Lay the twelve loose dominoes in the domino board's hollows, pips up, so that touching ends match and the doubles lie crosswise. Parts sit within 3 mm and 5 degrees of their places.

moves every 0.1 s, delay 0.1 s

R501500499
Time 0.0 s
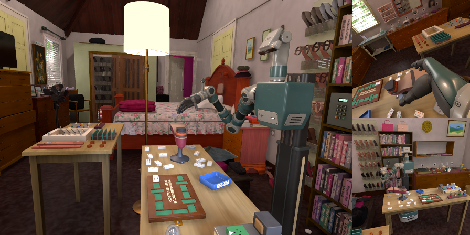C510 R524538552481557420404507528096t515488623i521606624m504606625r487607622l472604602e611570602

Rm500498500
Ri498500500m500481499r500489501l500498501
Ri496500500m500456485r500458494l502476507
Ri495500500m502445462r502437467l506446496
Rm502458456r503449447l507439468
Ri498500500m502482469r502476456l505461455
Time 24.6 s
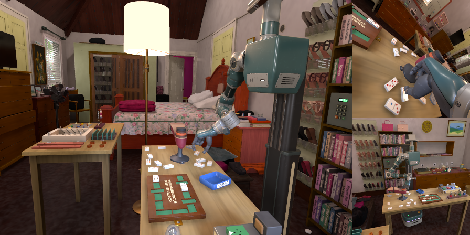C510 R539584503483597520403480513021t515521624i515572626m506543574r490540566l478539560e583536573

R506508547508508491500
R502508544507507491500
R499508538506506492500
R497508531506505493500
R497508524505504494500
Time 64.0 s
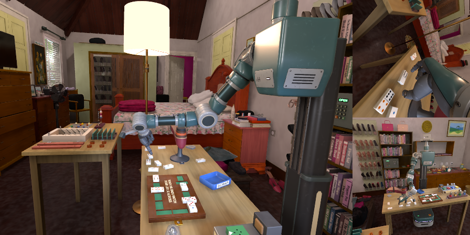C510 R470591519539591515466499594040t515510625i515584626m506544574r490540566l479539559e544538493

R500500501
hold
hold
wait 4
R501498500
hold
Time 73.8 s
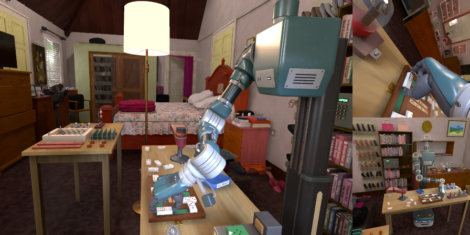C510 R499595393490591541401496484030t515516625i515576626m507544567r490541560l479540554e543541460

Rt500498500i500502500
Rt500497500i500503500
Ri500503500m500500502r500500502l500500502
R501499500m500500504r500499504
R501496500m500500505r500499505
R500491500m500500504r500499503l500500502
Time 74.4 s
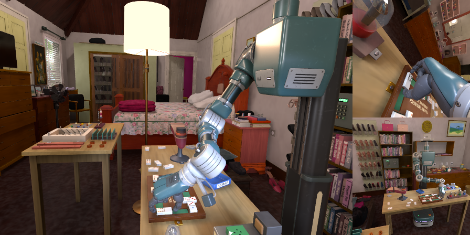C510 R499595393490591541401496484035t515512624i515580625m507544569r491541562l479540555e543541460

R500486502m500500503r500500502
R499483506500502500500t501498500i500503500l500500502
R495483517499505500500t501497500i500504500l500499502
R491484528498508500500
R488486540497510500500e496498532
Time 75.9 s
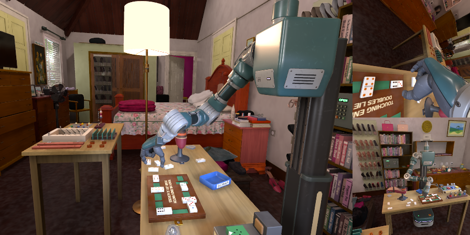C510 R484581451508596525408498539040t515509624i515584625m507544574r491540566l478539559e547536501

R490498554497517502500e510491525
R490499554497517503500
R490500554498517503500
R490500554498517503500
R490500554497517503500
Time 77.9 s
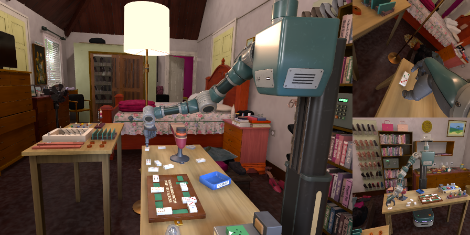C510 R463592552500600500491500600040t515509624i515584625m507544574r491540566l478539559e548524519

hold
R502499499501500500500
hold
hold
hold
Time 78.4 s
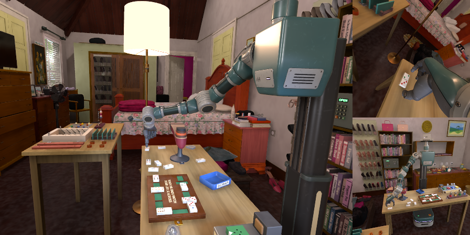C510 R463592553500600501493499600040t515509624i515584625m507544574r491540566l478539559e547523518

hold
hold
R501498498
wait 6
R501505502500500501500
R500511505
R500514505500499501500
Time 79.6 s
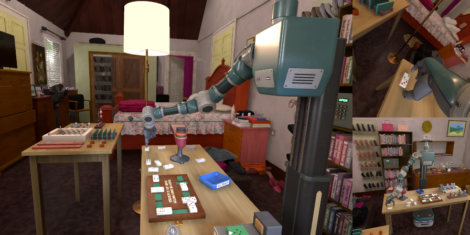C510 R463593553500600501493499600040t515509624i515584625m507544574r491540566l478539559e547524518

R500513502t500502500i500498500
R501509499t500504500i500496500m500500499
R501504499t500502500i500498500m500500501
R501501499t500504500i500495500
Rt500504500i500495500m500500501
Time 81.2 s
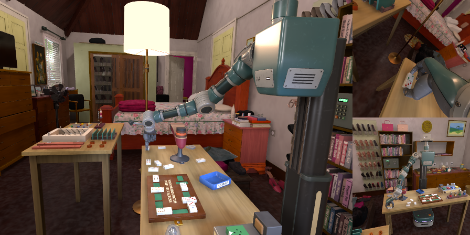C510 R462597554499600501492499600029t515516624i515575625m507544570r490540562l479539556e545524516

R504480491500493500500e513496516
R507481487500488500500
R509480482500484500500
R510480478500481500500
R510482477500480500500
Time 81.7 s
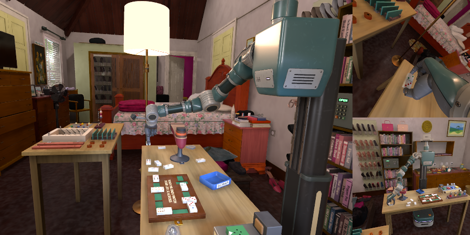C510 R465588549499600501476499597029t515516624i515575625m507544567r490541560l479540555e555522525

R510485477500480500500
R510488477499480500500
R511491477499480499500
R511492478500480500500
R510493478500481500500
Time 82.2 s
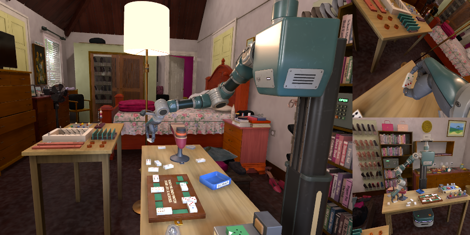C510 R470581537499600501442499581029t515516624i515575625m507544567r490541560l479540555e567518534

R510494477500481500500
R510495477500480500500e511484512
R511495477499480500500
R511494478499480500500
R511495477499481500500
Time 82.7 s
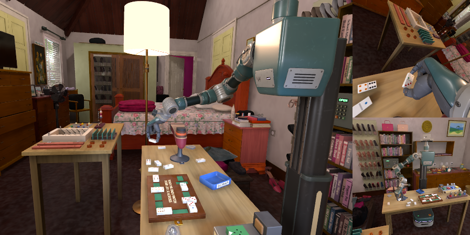C510 R476578525499600501417499555029t515516624i515575625m507544567r490541560l479540555e574511541

R510495477500481500500
R511496477500480500500
R511497477500480500500
R511497478500481500500
R511498477499480500500
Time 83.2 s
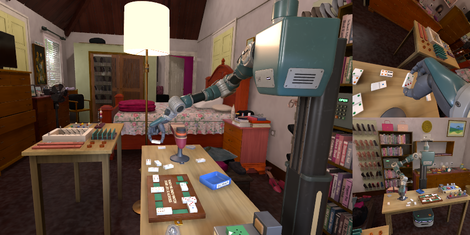C510 R481576513499600501402499522029t515516624i515575625m507544567r490541560l479540555e578504545

R511499477499480500500
R511499478500481500500
R511499478500481500500
R511498477499480500500
R511499478499480500500
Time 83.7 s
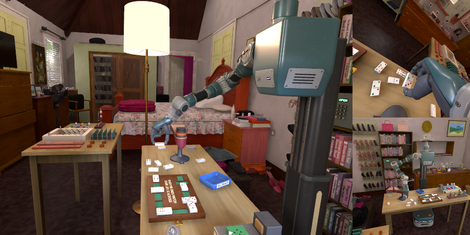C510 R487576502499600500401499485029t515516624i515575625m507544567r490541560l479540555e578499547

R511499478500480500500
R511500477500480500500
R512500477500481500500
R512501477499481500500
R513502478499480500500
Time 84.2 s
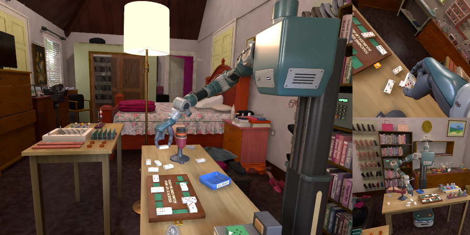C510 R493576490499600500413499451029t515516624i515575625m507544567r490541560l479540555e577497547

R512503478500480500500
R512503478500480500500
R512504477500480500500
R512504478500480500500
R512504477500480500500
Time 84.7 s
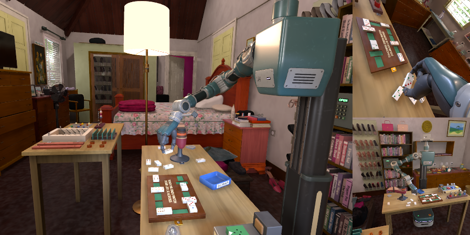C510 R499577479499600499437499423029t515516624i515575625m507544567r490541560l479540555e573499546

R512503477499481500500
R512504477499481500500
R512505478500480500500
R512508478500480500500
R512510478500480500500
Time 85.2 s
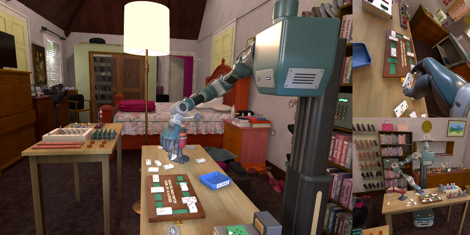C510 R505580467499600498469498405029t515516624i515575625m507544567r490541560l479540555e569505542

R512512478500481500500
R511514480500482500500t499505499i501495500r500501499l500500499e486513488
R510515482500485499500
R508513485500487500500
R508511487500489500500
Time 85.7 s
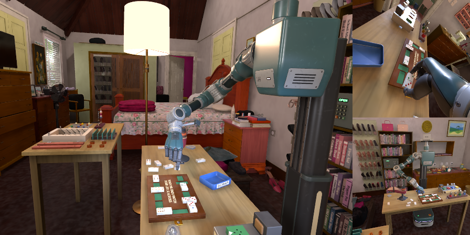C510 R510587457500600498502498400029t514516624i515575625m507544567r490542560l478540554e562513536

R506509490500492500500
R504506493500495500500
R502503496500497500500
R502501498
hold
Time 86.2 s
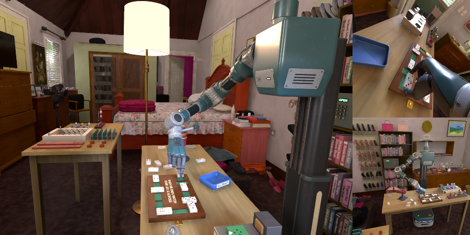C510 R513591453501600498516498401029t514516624i515575626m507544567r490542559l478540554e559517532

hold
hold
Rt501505500
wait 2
R502501500500500501500
R503503501500501501500
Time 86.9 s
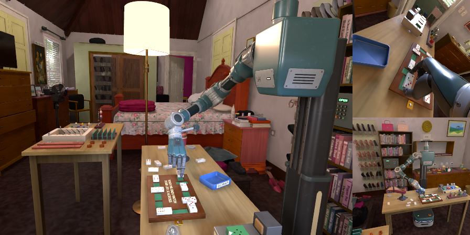C510 R513591452501600498516498401029t514516624i515575626m507544567r490542559l478540554e559517532

R503506501
R501508500
R501507499
R501505499
R501503499
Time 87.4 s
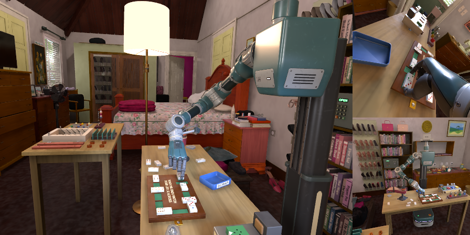C510 R513595453500600498515498401029t514516624i515575626m507544567r490542559l478540554e560518532

R501502499
hold
hold
Rt502505499i500495499
hold
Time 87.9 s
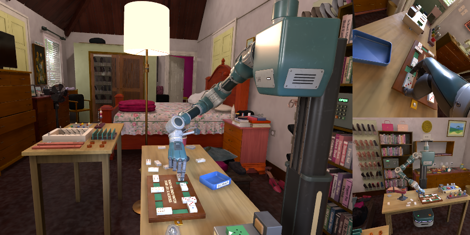C510 R513596453500600498515498401029t514516624i515575626m507544567r490542559l478540554e560519531

hold
Rt500503500i500498500
Rt499500500i501500500
Rt499499500i500501500
Rt499498500i500502500
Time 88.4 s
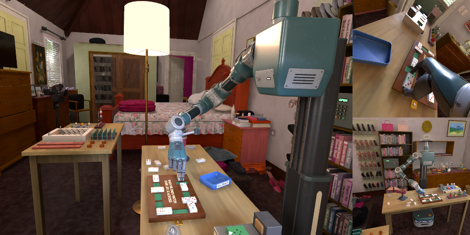C510 R513596453500600498515498401029t515515624i515576625m507544567r490542559l478540554e560519531

Rt500498500i500502500
Rt500497500i500503500
Rt500498500i500504500m500500503r500500502l500500502
Rm500500505r500499505l501498503
R501496499m500500505
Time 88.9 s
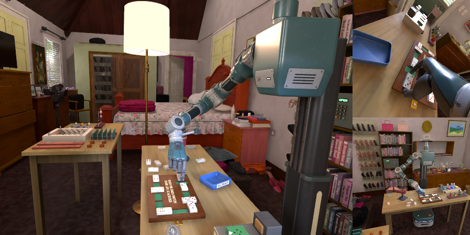C510 R513596453500600498515498401034t515512624i515579625m507544568r490542560l478540554e560519531

R501491499m500500504r500498503l501499503
R500486500501499500500r500500502l500500502
R499483501501498499500t500504500i500497500r500500502l500501502
R497483504500494498500t500505500i500495500
R495485507500490498500t500505500i500495500l500500501
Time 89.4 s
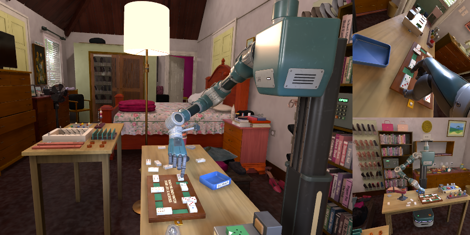C510 R513590453500600499516499401035t515512624i515581625m507544574r490540565l479539559e560516533

R493488510500486497500t500504500i500495500
R491490511501483496500t500504500i500495500
R491493512502482496500
R491496512502482496500t500501500
R492498512502482496500t500504499i500495499m500500498r500500498l500501498
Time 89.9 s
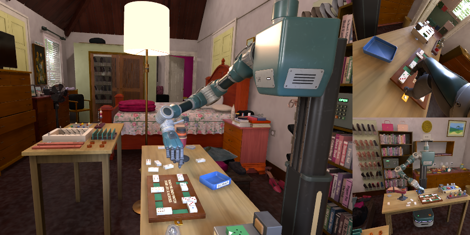C510 R509585459506600501541498409024t515519624i515573625m507544574r490540566l479539560e552515530

R492499512502481497500t500499500i500499500m500500501r499500500l501500500
R491499512502481497500t500504500i500496500m500500499r500500499l500500499
R491500512503482497500t500500501i500502501m500500501r500500501l500500501
R491501512503482497500i500502500
R492503512504482498500t500499500
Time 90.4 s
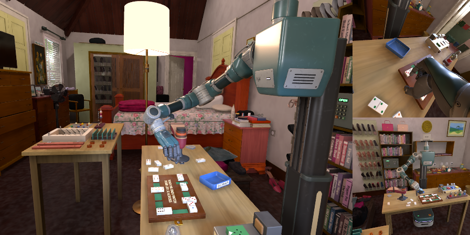C510 R504584467511599508570498428020t515522624i515570625m507543573r490540565l479539559e542515523

R492503512504482498500
R493504512504482498500e482495486
R492504512504482499500
R492504512504482499500
R492505512504482499500
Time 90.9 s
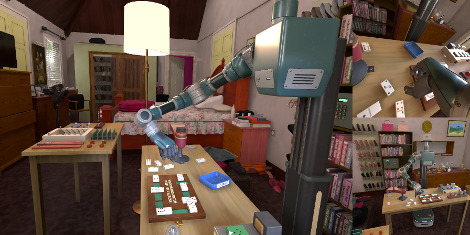C510 R499586474510598518590499455022t515521624i515572625m507544574r490540566l478539559e534513515

R492505512505482500500
R492505513505482500500
R492504514504481500500
R492503514504481500500
R492501514505482501500
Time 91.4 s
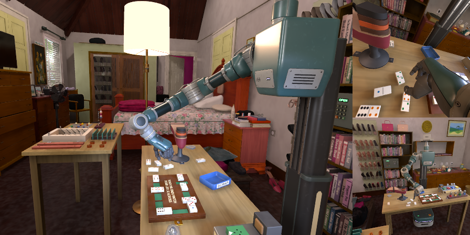C510 R493589482503596528599500488022t515521624i515572625m507544574r490540566l478539559e528512509

R491499514505482501500
R491499514505482500500
R491500514504483500500
R492501514504485501500
R493503512504487501500
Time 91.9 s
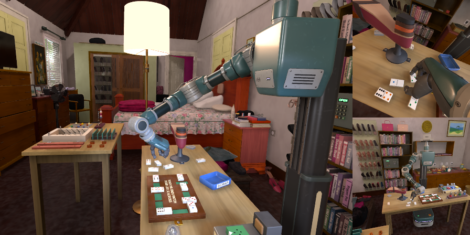C510 R488589490492594535598500521022t515521624i515572625m507544574r490540566l478539559e526510507

R495505510504488500500
R496505507503490500500
R497504506502493501500
R498502504501496501500
R500501502501497500500
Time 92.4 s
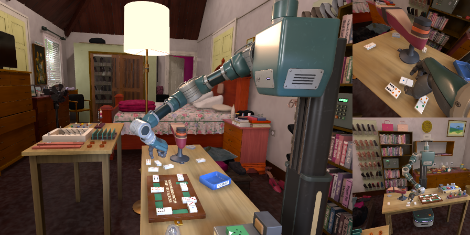C510 R484592496484591538591499541022t515521624i515572625m507544574r490540566l478539559e525510507

hold
hold
hold
hold
hold
R503506501
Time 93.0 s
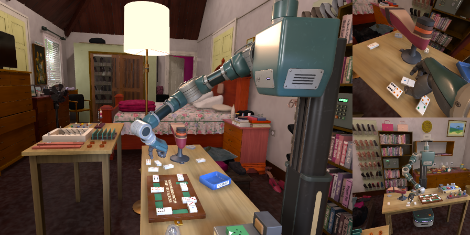C510 R484592497483591538590499543022t515521624i515572625m507544574r490540566l478539559e525510507

R505512502501499501500
R505514502
R503513500t500502500i500499500
R501509499t500505499i500496499r500500499
R501505499t500502500i500498500r499500500
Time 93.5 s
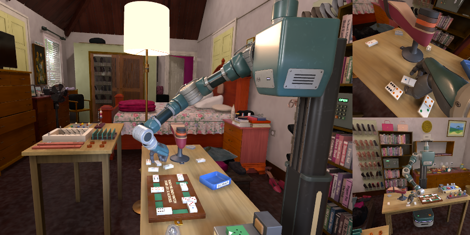C510 R485599498482591538590499544021t515522624i515572625m507544574r490540566l478539559e526513505

Rt500504500i500496500r500500501
R501500499499500500500r500500501
Rt500503500i500496500
Rt500503500i500496500
Rt500503500i500496500
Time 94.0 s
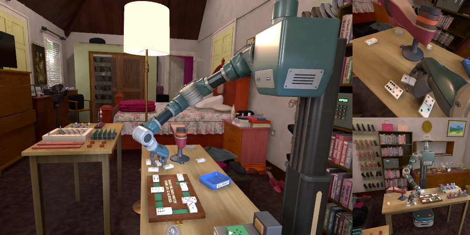C510 R485600498482591538590499544014t515527624i515567625m507544574r490540566l478539559e526513505

Rt500503500i500496500
Rt500499500i499500500
Rt500504499i500496499m500500499r500500499l500500499
R501499500t500506498i501494498m500500497r500500497l501500497
R501496500
R501491499t500507499i501494499m500500497r500500497
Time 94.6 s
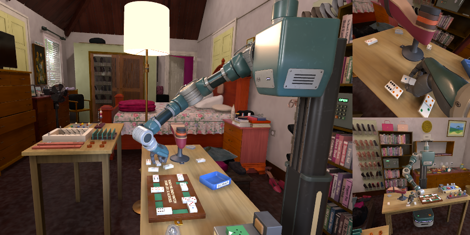C510 R485599498482591538590499544010t515529624i515564625m507544573r490540565l478539558e526513505

R502485497500501500500m500500497r500500497l500500498
R503482494500502500500m500500497l500500498e497490505
R505481486499507500500i501493498m500500497r500500497l500500498e495490501
R508483476498511501500t501507498m500500497r500500497l500501498e492490497
R510485468498515501500e493494494
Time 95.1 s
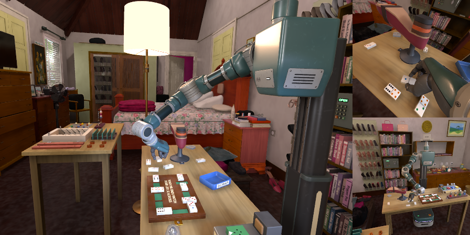C510 R486592495484591538592500539010t515529624i515564625m507544568r490540561l479540555e525509507

R512487463498518501500m500501498r500501498l500501498e493497491
R513492461498520501500e493498489
R514496461499520502500e495502488
R514499462499519501500m500500499r500501499
R513499461499519501500
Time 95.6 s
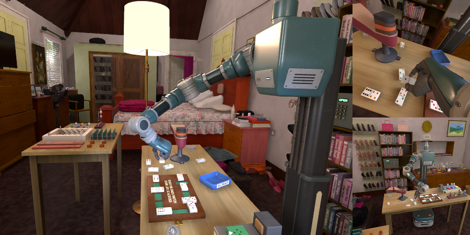C510 R492587477494592538600504508010t515529624i516564625m507545565r490541558l478541552e522508503

R512498461499520501500
R512496462499520500500
R510495463500519499500
R509495463500519499500
R509495463500519500500e499505490
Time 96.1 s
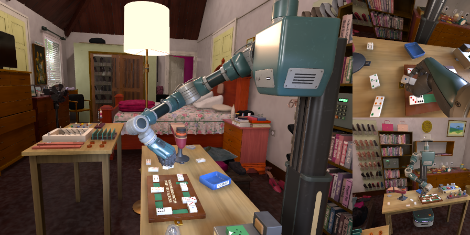C510 R499586456507593537596504472010t515529624i516564625m507545564r490542557l478541552e522513497

R508495463500519500500e499504491
R507495464500520499500
R507496464500520498500
R508496464500519498500
R507497464500519499500
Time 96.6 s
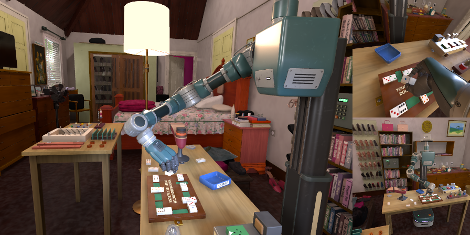C510 R503583437522592532580502440010t515529624i516564625m507545564r490542557l478541552e522516491

R507499464499519499500
R507501464499520499500
R507502464500520499500
R508504465500519499500
R507506466499518499500
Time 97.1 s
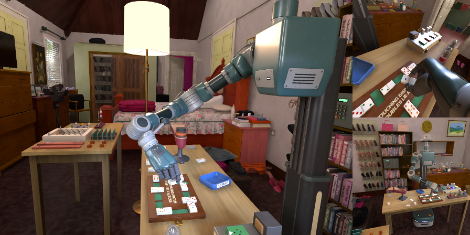C510 R507583417534592521553500415010t515529624i516564625m507545564r490542557l478541552e525521487

R507508469499517499500
R506510472499516500500
R506513476500513500500
R505513481500511500500
R504511485500508500500
